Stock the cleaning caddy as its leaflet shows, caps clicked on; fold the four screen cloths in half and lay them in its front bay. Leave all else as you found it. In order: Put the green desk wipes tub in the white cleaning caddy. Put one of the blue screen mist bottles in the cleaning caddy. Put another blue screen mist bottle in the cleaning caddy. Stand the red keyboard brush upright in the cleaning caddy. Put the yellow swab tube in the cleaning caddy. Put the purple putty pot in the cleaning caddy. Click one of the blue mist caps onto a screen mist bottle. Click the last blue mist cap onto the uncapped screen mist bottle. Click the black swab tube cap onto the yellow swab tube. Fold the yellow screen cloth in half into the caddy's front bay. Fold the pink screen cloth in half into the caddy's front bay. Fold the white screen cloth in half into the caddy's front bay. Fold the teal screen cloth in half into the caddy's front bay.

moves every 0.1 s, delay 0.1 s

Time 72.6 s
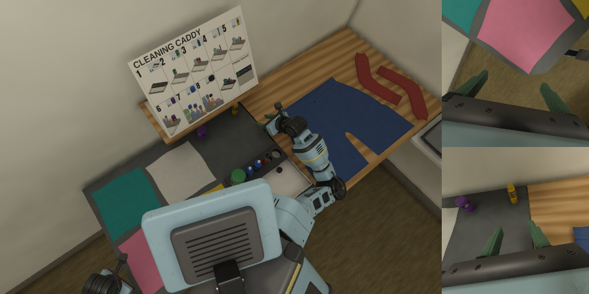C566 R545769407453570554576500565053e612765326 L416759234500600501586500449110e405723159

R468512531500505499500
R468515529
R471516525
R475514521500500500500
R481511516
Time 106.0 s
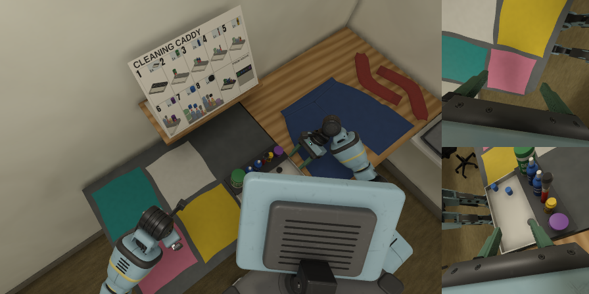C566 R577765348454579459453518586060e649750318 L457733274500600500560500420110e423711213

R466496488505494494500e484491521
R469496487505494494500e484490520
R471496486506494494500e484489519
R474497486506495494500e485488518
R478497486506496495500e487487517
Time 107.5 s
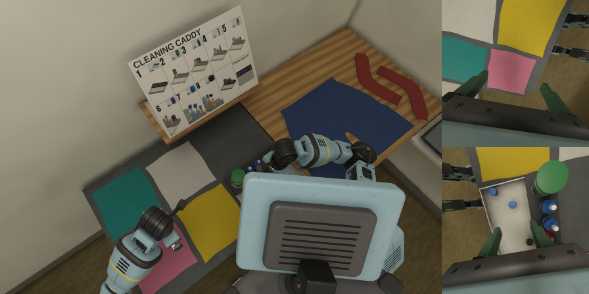C566 R550763330490598485440506580060e629728342 L457733274500600500560500420110e423711213

R502502495506499496500e496485506
R503502496505500497500e497486505
R503502497504500497500e498488504
R503502498504500497500e498489504
R503501498504500498500
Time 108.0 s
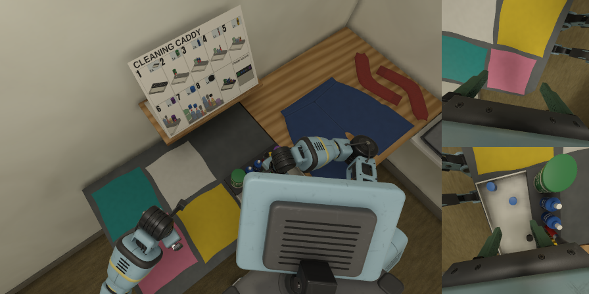C566 R551764328496600494439502579060e628721345 L457733275500600500560500420110e423711213

R504502498503500498500e499492502
R504502499503500498500e499491502
Re499491502
R502501499501501499500
R502500499501501499500
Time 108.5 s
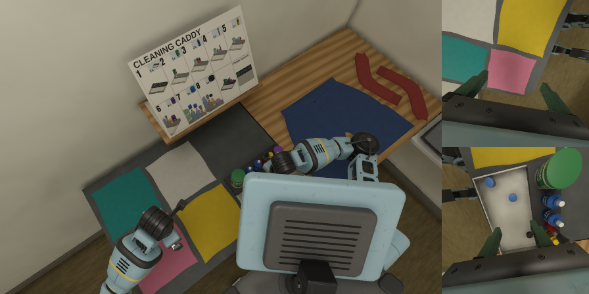C566 R552765327499600499440500580060e627717346 L457734274500600500560500420110e423711213

R501500500501500499500
hold
hold
R500501500
R498506498
R495512496500500500496
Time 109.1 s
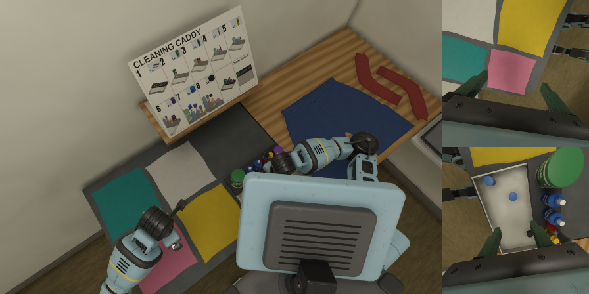C566 R553765327500600500440500580060e627718346 L457733274500600500560500420110e423711213

R491519495e491507501
R489523494
R489525493500500500496
R489526493
R489526493500500501497
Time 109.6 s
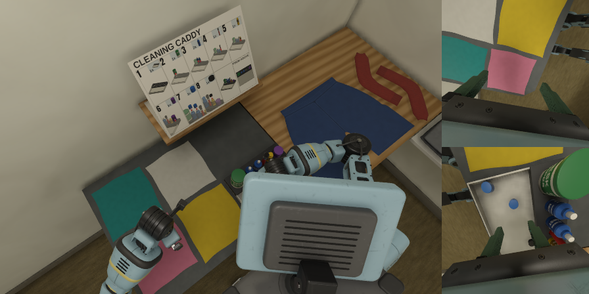C566 R548776324500600500440500580052e621724346 L457734275500600500560500420110e423711213

R489526493
R492527495
R494527497501500500496
R497525498
R499522499
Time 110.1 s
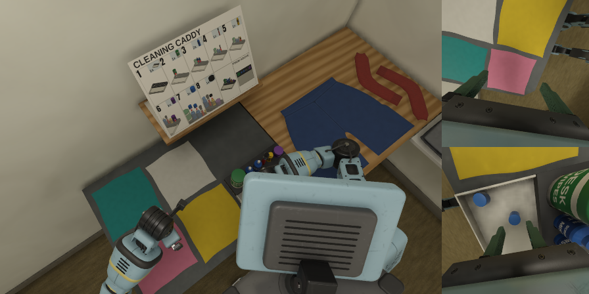C566 R543791321500600500440500580045e617732344 L457733274500600500560500420110e423711213

R500517500
R501512500
R500506501
hold
hold
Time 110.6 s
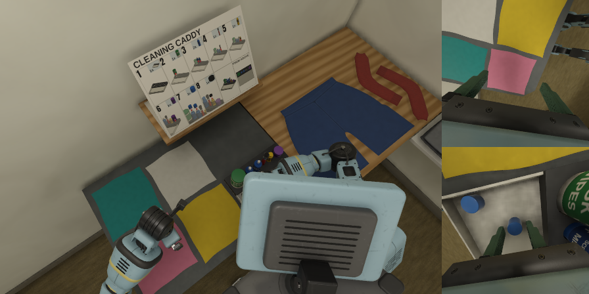C566 R543798321500600501440500580045e617734343 L457733274500600500560500420110e423711213

hold
hold
R500500500500500500460
R500500500500500500460
R500500500500500500462
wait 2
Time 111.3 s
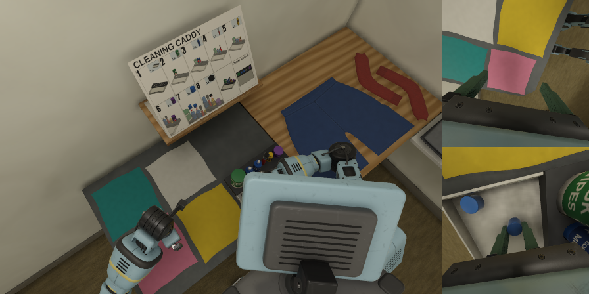C566 R543798321500600501440499580027e617734343 L457733274500600500560500420110e423711213

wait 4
R499500500
hold
hold
hold
R500491500
R500482500e500489505
R500472500
R501466500
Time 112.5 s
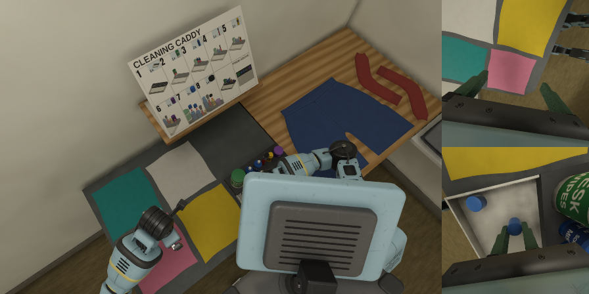C566 R543791321500600501440499580027e616730345 L457734274500600500560500420110e423711213

R500462501
R499463503
R497464508
R496466514
R494470520
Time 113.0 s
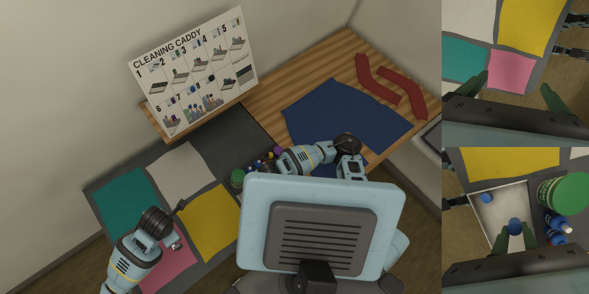C566 R542771324500600501440499580027e615722347 L457733274500600500560500420110e423711213

R491474525
R488479528
R487484530
R487491529
R487496526e491493502
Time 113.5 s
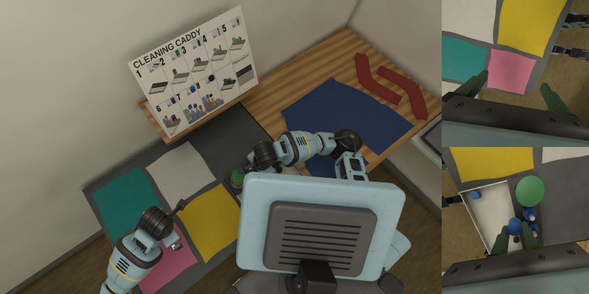C566 R536761339500600500440500580027e612717349 L457733274500600500560500420110e423711213

R490500520
R493500515
hold
R499500502
hold
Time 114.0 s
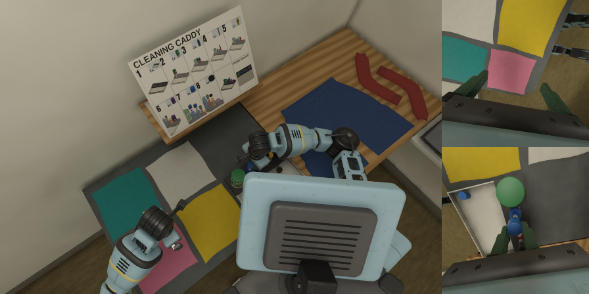C566 R533761345500600500440500580027e609716349 L457733274500600500560500420110e423711213

R500500500
R500501500
R500504500
R499508500
R499512501
R499515501
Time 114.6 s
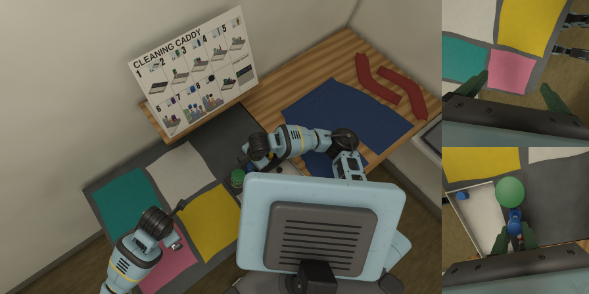C566 R532764345500600500440500580027e609717349 L457733274500600500560500420110e423711213

R500515500
R500514500
R500510500
R500507500
hold
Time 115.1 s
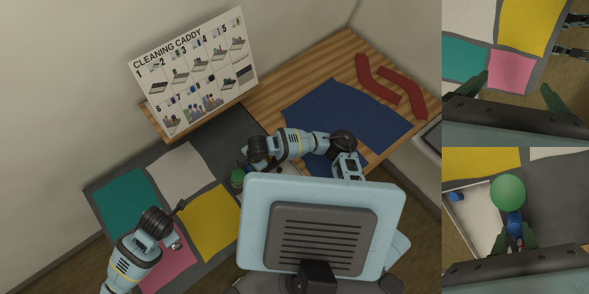C566 R532770346500600500440500580027e610720348 L457733274500600500560500420110e423711213

R500501500
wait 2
R500501500
hold
R500502500
R500503500
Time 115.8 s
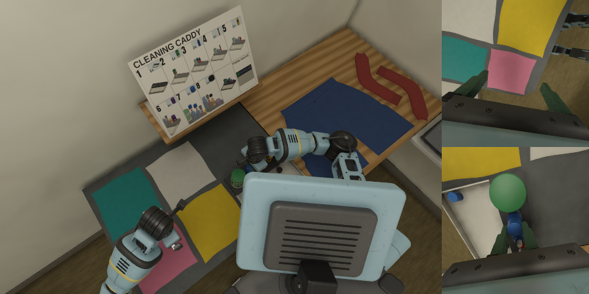C566 R532771346500600500440500580027e610720348 L457733274500600500560500420110e423711213

R500504500
R500504500
R500504500
R500500500
hold
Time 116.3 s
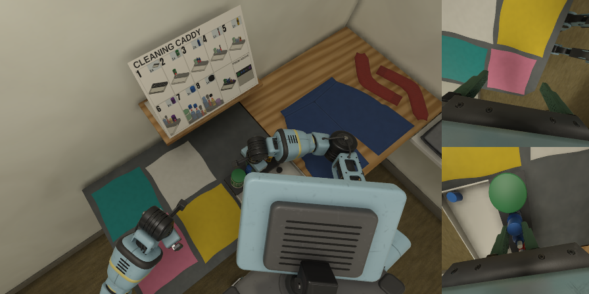C566 R532772345500600500440500580027e610721348 L457734274500600500560500420110e423711213

hold
hold
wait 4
R501499501
R501500501
R500502500
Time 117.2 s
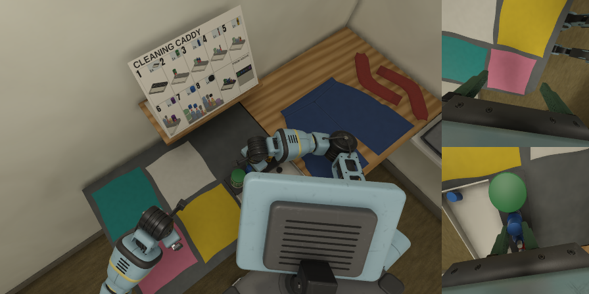C566 R533772346500600500440500580027e610720348 L457733274500600500560500420110e423711213

R500504500
R500504500
R500506500
R500507500
R500500500
hold
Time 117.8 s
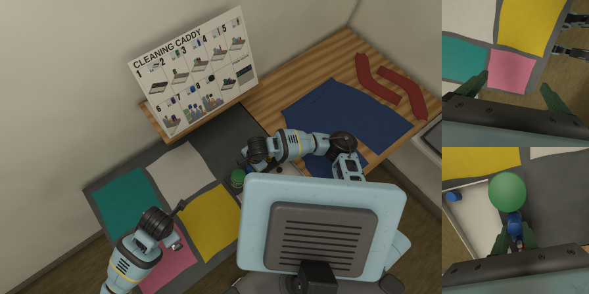C566 R533772346500600500440500580027e610721348 L457734274500600500560500420110e423711213

hold
hold
hold
hold
R500502500
R500504499
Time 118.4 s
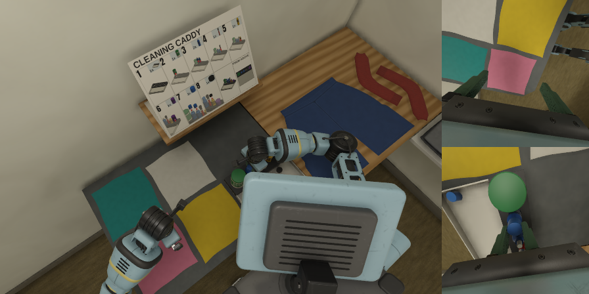C566 R533772346500600500440500580027e610721348 L457733274500600500560500420110e423711213

R501506499
R500507499
R500507500
R500510500
R501511500
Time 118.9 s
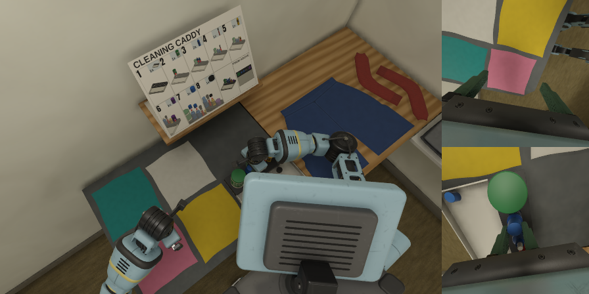C566 R533773346499600500440499580027e610722348 L457733274500600500560500420110e423711213

R501512500
R501512500
R501513499
hold
hold
R501513500
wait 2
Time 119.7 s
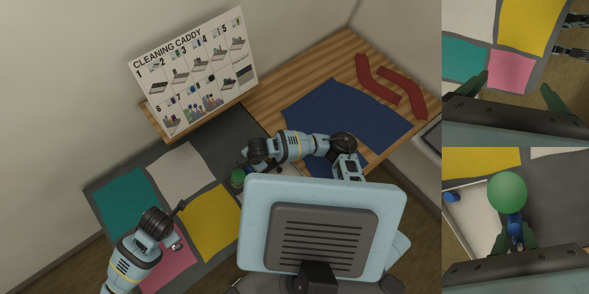C566 R533774346499600500440499580027e610722348 L457733274500600500560500420110e423711213

hold
R501514500
hold
R501513499
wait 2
R500504500
R501506500
R501505500
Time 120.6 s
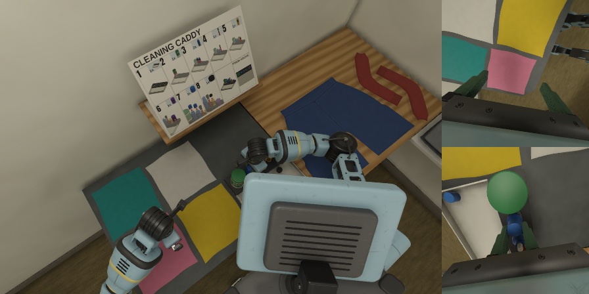C566 R533774346499600500440500580027e610722348 L457734274500600500560500420110e423711213

R501503500
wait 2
R501501500
R501499500
R501497500
R500495500
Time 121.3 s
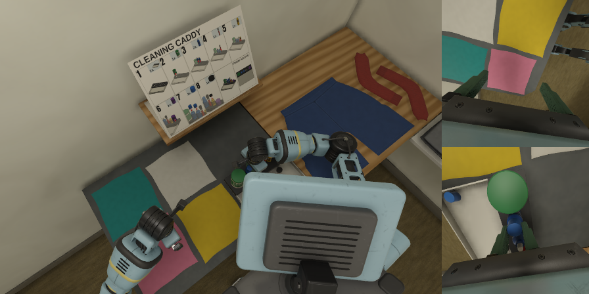C566 R533774346500600500440500580027e610722348 L457733275500600500560500420110e423711213

hold
hold
hold
R500502500
R500503499
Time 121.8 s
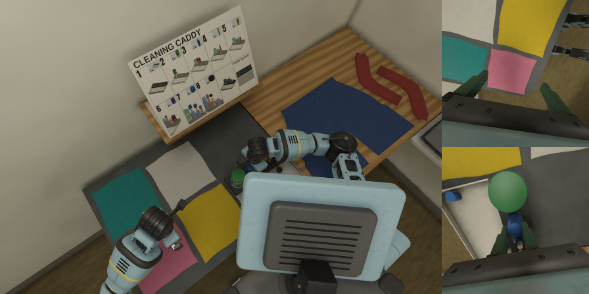C566 R533773346500600500440500580027e610721348 L457733275500600500560500420110e423711213

R500503499
R499502500500500500515
hold
R500501500
hold
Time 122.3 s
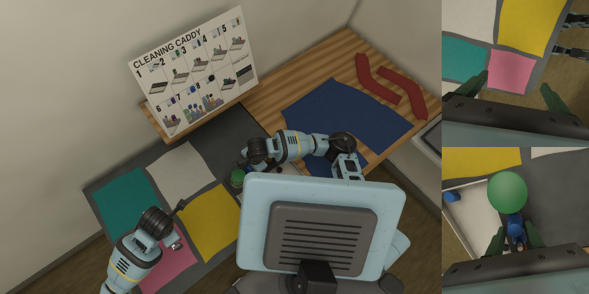C566 R533774346500600500440500580042e610722348 L457733274500600500560500420110e423711213

hold
hold
R500489500
R501479498500500500503
R504474488
R508478475
